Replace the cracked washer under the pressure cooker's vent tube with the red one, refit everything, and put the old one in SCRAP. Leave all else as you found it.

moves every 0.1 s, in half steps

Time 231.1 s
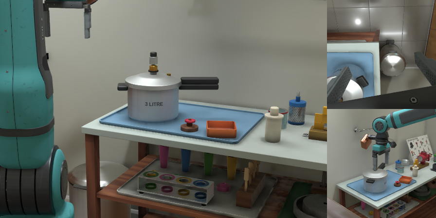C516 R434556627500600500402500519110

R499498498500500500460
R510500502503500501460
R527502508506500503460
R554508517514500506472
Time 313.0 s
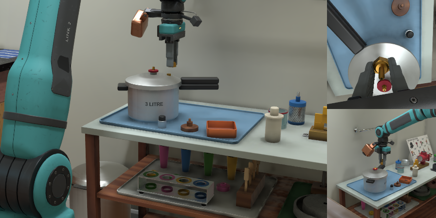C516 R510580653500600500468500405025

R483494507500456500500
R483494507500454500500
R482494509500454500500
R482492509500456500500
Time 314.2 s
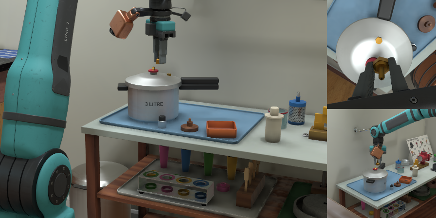C516 R500579658500600500553500415025

R479500511500456500500
R481504510500458500500
R481506508500460500500
R485508506500470500500
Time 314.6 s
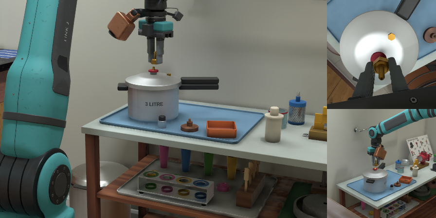C516 R497580660500600500574500433025

R490506503500478500500
R496502500500488500500
R499500498
hold
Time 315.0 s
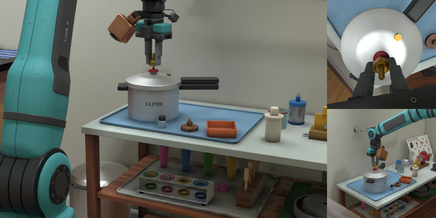C516 R496581661500600500581500441025

hold
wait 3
R499500498
R499504498
R499508498
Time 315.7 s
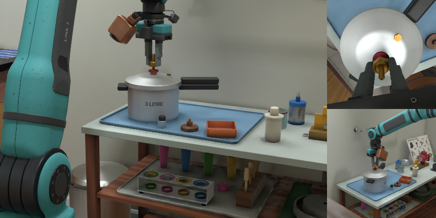C516 R496582661500600500580500441025

R500510500
R500510500
R499506498
R499502498
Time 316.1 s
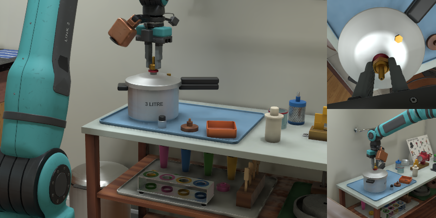C516 R496584661500600500580500441025

R499496498
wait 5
R499496498502546499500
R499496498502592499500
R499496498502622499500
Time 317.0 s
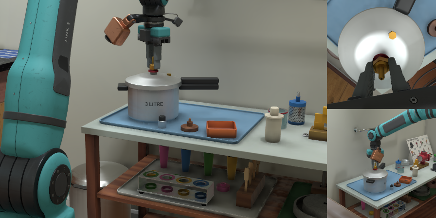C516 R496584661500600500554500416025

R497496499502626499500
R497496499502628499500
R498496501502624499500
R500496500502598499500
